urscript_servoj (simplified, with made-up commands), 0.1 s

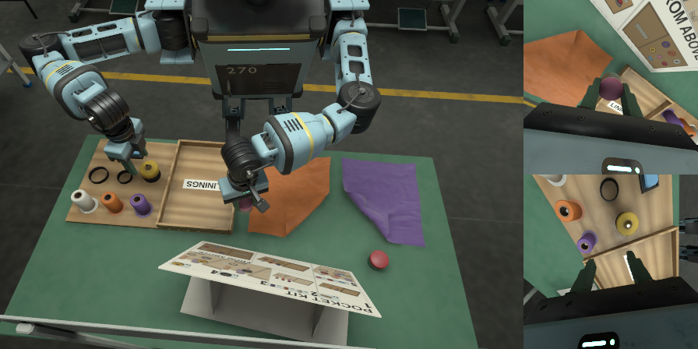R joints 121 72 -90 122 95 -94 -25, 407 -342 182, 0 1 -100, -97 26 0, 56. L joints 115 0 -88 67 90 -92 -96, 536 -48 160, 0 0 -100, 29 -96 0, 36. Torso joints 434. Base. Camera 915 -21 920, -52 2 -85, 4 100 0
right: servoj([2.1037, 1.2546, -1.5704, 2.1225, 1.6658, -1.6421, -0.4361])
right: rq_move(126)
left: servoj([2.0023, 0.0031, -1.5337, 1.1735, 1.5720, -1.6105, -1.6800])
left: rq_move(172)
set_torso([0.434])
set_base([0.000, 0.000, 0.0000])

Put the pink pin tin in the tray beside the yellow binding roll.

right: servoj([2.1034, 1.2564, -1.5705, 2.1226, 1.6657, -1.6415, -0.4378])
left: servoj([2.0026, 0.0012, -1.5338, 1.1720, 1.5721, -1.6111, -1.6796])
left: rq_move(181)
set_base([0.000, -0.001, -0.0028])
